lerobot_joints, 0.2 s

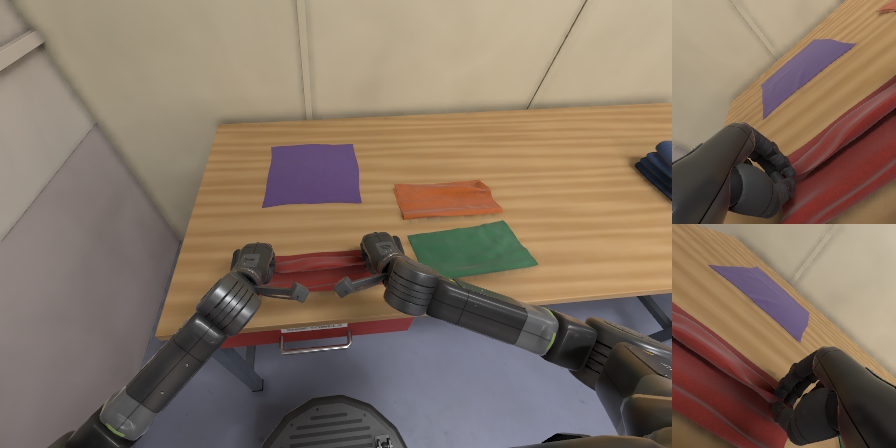R joints 30 40 -61 123 -2 -76 66, 428 -121 821, 24 2 -97, 97 6 24, 0, tips 17 44 121, 21 58 124, 5 58 124, -13 55 122, -28 57 109. L joints 13 25 -41 122 -9 -76 46, 426 108 819, 24 -1 -97, -97 5 -24, 0, tips 15 -44 122, 20 -57 126, 4 -55 124, -13 -50 122, -27 -52 109. Torso joints 303. Base. Head -6 49. Camera 85 -8 1389, 63 -7 -77, -10 -99 0
{"right_j1.pos": 29.9, "right_j2.pos": 39.6, "right_j3.pos": -61.0, "right_j4.pos": 123.2, "right_j5.pos": -2.4, "right_j6.pos": -75.8, "right_j7.pos": 66.5, "right_grip.pos": 0, "right_thumb_x.pos": 16.6, "right_thumb_y.pos": 43.6, "right_thumb_z.pos": 120.9, "right_index_x.pos": 21.2, "right_index_y.pos": 57.7, "right_index_z.pos": 124.2, "right_middle_x.pos": 4.5, "right_middle_y.pos": 57.7, "right_middle_z.pos": 123.7, "right_ring_x.pos": -12.7, "right_ring_y.pos": 54.5, "right_ring_z.pos": 121.7, "right_little_x.pos": -28.0, "right_little_y.pos": 57.2, "right_little_z.pos": 109.2, "left_j1.pos": 12.7, "left_j2.pos": 24.8, "left_j3.pos": -40.7, "left_j4.pos": 122.4, "left_j5.pos": -9.0, "left_j6.pos": -75.6, "left_j7.pos": 45.5, "left_grip.pos": 0, "left_thumb_x.pos": 15.4, "left_thumb_y.pos": -44.0, "left_thumb_z.pos": 122.0, "left_index_x.pos": 20.4, "left_index_y.pos": -56.8, "left_index_z.pos": 125.6, "left_middle_x.pos": 3.8, "left_middle_y.pos": -54.8, "left_middle_z.pos": 124.3, "left_ring_x.pos": -12.8, "left_ring_y.pos": -50.3, "left_ring_z.pos": 122.0, "left_little_x.pos": -27.1, "left_little_y.pos": -52.3, "left_little_z.pos": 109.4, "t1.pos": 302.6, "forward.pos": 0.0, "left.pos": 0.0, "turn_left.pos": 0.0, "pan.pos": -5.8, "tilt.pos": 48.6}

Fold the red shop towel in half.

{"right_j1.pos": 30.7, "right_j2.pos": 39.3, "right_j3.pos": -60.7, "right_j4.pos": 123.3, "right_j5.pos": 0.4, "right_j6.pos": -77.3, "right_j7.pos": 65.4, "right_grip.pos": 0, "right_thumb_x.pos": 16.9, "right_thumb_y.pos": 52.2, "right_thumb_z.pos": 117.5, "right_index_x.pos": 20.1, "right_index_y.pos": 50.6, "right_index_z.pos": 121.9, "right_middle_x.pos": 4.6, "right_middle_y.pos": 55.2, "right_middle_z.pos": 122.6, "right_ring_x.pos": -12.7, "right_ring_y.pos": 55.2, "right_ring_z.pos": 121.7, "right_little_x.pos": -27.9, "right_little_y.pos": 57.1, "right_little_z.pos": 109.3, "left_j1.pos": 13.5, "left_j2.pos": 24.5, "left_j3.pos": -40.4, "left_j4.pos": 122.5, "left_j5.pos": -6.9, "left_j6.pos": -77.9, "left_j7.pos": 44.5, "left_grip.pos": 0, "left_thumb_x.pos": 17.4, "left_thumb_y.pos": -56.6, "left_thumb_z.pos": 116.8, "left_index_x.pos": 20.3, "left_index_y.pos": -45.0, "left_index_z.pos": 121.3, "left_middle_x.pos": 4.2, "left_middle_y.pos": -51.8, "left_middle_z.pos": 123.1, "left_ring_x.pos": -12.8, "left_ring_y.pos": -50.3, "left_ring_z.pos": 122.0, "left_little_x.pos": -27.0, "left_little_y.pos": -52.3, "left_little_z.pos": 109.4, "t1.pos": 302.6, "forward.pos": 0.0, "left.pos": 0.1, "turn_left.pos": 0.0, "pan.pos": -5.7, "tilt.pos": 48.6}
